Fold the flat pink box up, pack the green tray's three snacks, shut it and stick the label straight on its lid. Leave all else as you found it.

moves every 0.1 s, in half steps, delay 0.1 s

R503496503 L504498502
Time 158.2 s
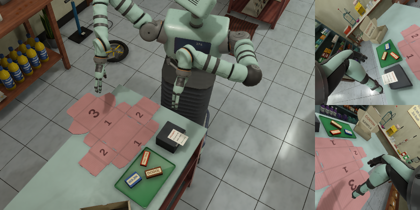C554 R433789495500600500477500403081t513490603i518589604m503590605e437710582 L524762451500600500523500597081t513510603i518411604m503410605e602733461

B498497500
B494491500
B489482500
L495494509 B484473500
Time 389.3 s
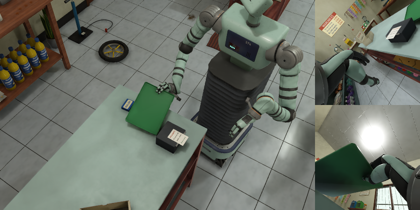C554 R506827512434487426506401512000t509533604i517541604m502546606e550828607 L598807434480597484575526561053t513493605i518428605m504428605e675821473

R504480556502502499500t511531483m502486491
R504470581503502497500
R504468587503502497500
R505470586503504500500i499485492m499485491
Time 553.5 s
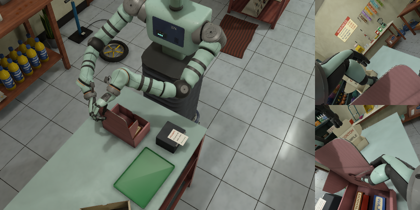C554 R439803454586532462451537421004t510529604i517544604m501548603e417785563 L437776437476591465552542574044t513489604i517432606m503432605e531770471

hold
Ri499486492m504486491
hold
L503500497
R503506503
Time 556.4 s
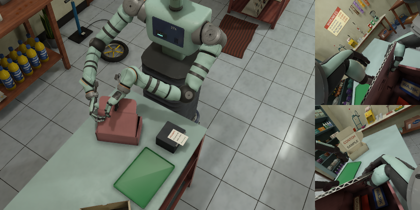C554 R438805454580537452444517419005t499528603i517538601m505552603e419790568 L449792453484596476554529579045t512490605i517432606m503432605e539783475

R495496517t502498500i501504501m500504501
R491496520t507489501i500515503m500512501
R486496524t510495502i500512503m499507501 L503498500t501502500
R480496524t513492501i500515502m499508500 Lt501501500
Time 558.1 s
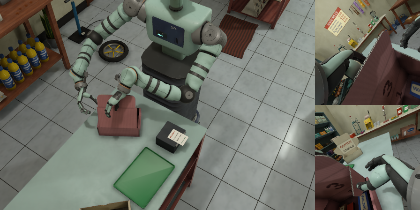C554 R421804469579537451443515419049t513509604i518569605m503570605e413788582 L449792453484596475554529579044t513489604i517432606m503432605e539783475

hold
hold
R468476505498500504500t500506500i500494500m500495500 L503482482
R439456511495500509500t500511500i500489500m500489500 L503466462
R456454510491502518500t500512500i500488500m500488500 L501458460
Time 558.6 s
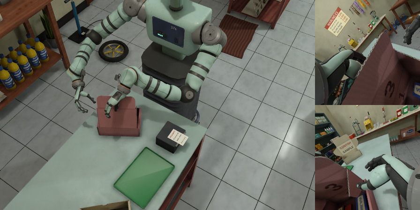C554 R413799470577540450442509419035t513515605i518562605m503563605e411786582 L449787447484596476555529579044t513488605i517432606m503432605e539781473

R485462507487502526500t500511500i500488500m500488500 L504454466
R502466506484502531500t500509500i500495500m500495500 L507448477
R508468504485504533500t500503500i500495500m500495500 L507442487e491468486
R508470504485504533500t500503500m500497500 L508440491e491468486
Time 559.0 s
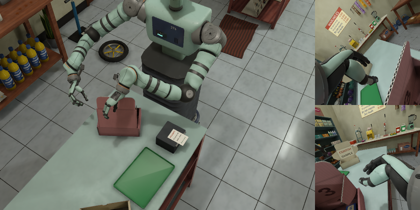C554 R412793470567549444441490420018t513524605i518554605m503555605e410784586 L449778443484596476554529579044t513488605i517432606m503432605e537774470

R508470504484502531500t500503499i500496499 L509444492501504502500t500503500i500498500m500498500
R508470504484502531500t501511497i499492498m500496499 L521466491506514501500t500509500i500492500m500492500
R507470502485502533500t500502500i500499500m500499500 L534486488511526501500t500513500i500487500m500487500
R508472504487502531500t500505498i500497499m500498499 L540494486515532503500
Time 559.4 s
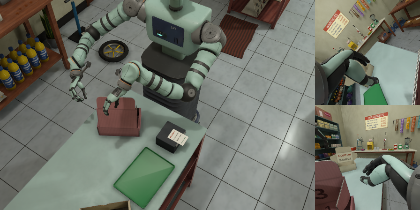C554 R412788471552557437445466424007t513530603i517548604m503551605e410785588 L453770441481596482563526573058t512496605i517425606m503425605e541772466

R510472502486502530500t499496501i500504501m500501500 L540496486515532503500m500494500
R508470504484502531500 L540496489514532501500
R507472505484502531500m500501501 L537494488514532501500
R507474505484502531500t500498501 L535498489515532503500
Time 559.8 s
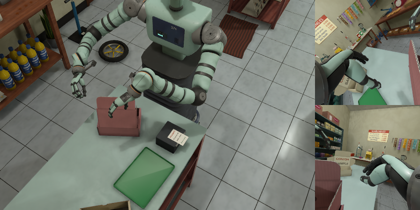C554 R413782471537560429454445430012t513527604i517551605m503552605e412788590 L461770438477597498579520558070t512502605i517419606m503419605e551772462

R507472505484502531500 L534502491515532503500t500504500i500497500m500496500
R508472504487502531500 L525512493514532501500t500509498i500491498m500491499
R507472502487502531500 L516526497513532503500t500514495i500487495m500486496
R505472503484502531500 L504542505514532504500t500514494i500487494m500486495
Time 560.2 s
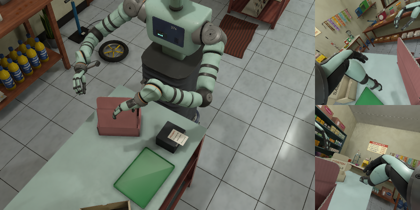C554 R413776472521559422469428437013t513526605i517552605m503552605e413790590 L466773437476596514591516539081t513510603i518411604m503411604e556773461

R507474505484502531500 L495556509515532503500
R507474505484502531500 L490562510514532501500
R507474505484504531500 L489564512514532501500
R507474505486504530500 L490570513513532503500
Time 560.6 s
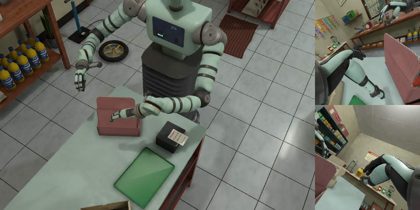C554 R413771472505552415487416448013t513526605i517552605m503552605e415792591 L464787440481593531598515516081t512519599i518402599m503402601e553777464

R513474500487502529500 L490580513513528503500
R538480487492500519500 L494588515508518501500
R567486474 L499594514503510500500
R581488470 L503598513
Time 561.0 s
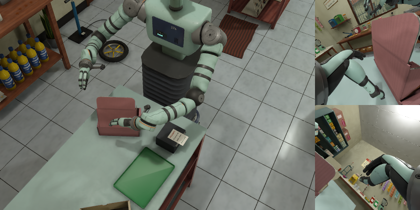C554 R421767469497547412499412453013t513526605i517552605m503552605e420797585 L462808443485590540599515502081t512520599i518402599m503402600e548781469

R586490469 L506596513
R583490469 L506596513
R583488469 L503590513
R581488470 L500552510
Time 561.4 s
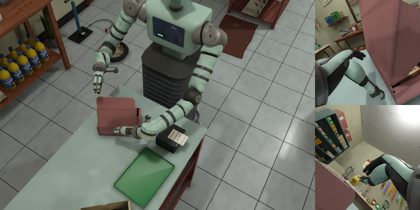C554 R439765462497547412498412453013t513526605i517552605m503552605e435805573 L463829446485590541599516502081t512520599i518402599m503402600e545787475

R581490470 L501514504
R581490470e554506456
R575490472e529496463
R547492485e511494478
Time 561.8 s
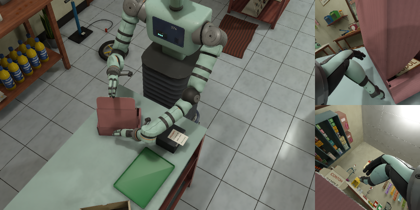C554 R456764455497547412498412453013t513526605i517552605m503552605e447806563 L463832446485590540599516502081t512520599i518402599m503402600e545787475

Re499498493
hold
hold
hold
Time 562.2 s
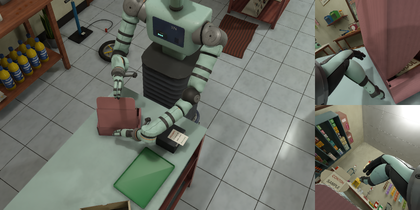C554 R458763454498547412498412453013t513526605i517552605m503552605e447806562 L462832446485590540599515502081t512520599i518402599m503402600e545788475

hold
R503508513497500500500e493504516 L502498509500502500500
R503520523494500499500e491510533 L501500514
R503524529496502501500e499514537 L498502517500502500500
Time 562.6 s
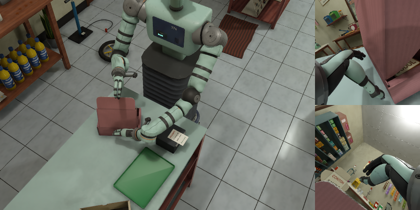C554 R459766457498546411498411455013t513526605i517552605m503552605e446807566 L463832447486590540599515501081t512520599i518402599m503402600e545788476

R501524527496502501500e508516535 L499502514
R501522517e509512526 L500498510
R502522506e507508515
R502516499e505504506
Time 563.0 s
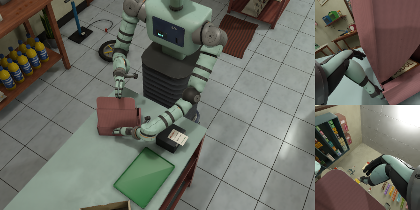C554 R459771460497544410498410456013t513526605i517552605m503552605e448810572 L462833449486590540599515500081t512520599i518402599m503402600e546789477

R500508497
R500506497
R499508496 L501498502
R501510494t500495501
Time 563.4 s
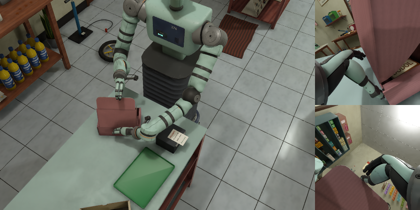C554 R459773460497544410498410456007t513532603i517552605m503552605e448811572 L462833449486590540599515500081t512520599i517402599m503402600e545789477

R501510494 Lt501500500
R499510496t500489502 Li501500500
Rt500486503
R499506496t499484504
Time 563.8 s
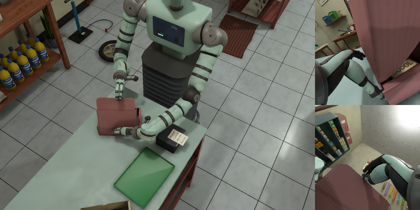C554 R459774459497544410498410456003t513536602i517552605m503552605e449811572 L462833449486590540599515500081t512520599i517402599m503402600e545789477

Rt499481504
Rt499480504
R499510496t500478503 Lt502499500
R499516493500500500500t500477503
R500520490t500475503 Li502500500
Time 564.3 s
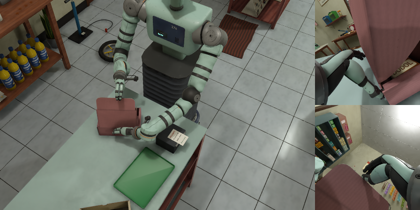C554 R459774459497544410498410456004t513535602i517552605m503552605e449811572 L462833449486590540599515500081t512519598i517402599m503402600e545789477

R498520488t500473504 Lt503500500
R498520488t500471504
R499514493t500477502 Li504501500
R500508497t500487500 Lt503500500
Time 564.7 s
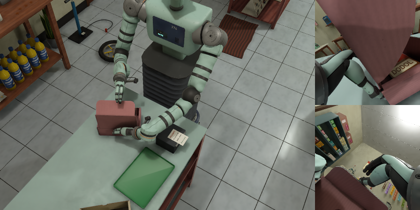C554 R459777457497544410498410456024t513516606i517552605m503552605e450811572 L462833448486590540599515501081t512519598i517402599m503402600e545789477

Rt500495500
Rt500501500 Li502501501
R501498502t500505500 Lt502500500
Rt500507500
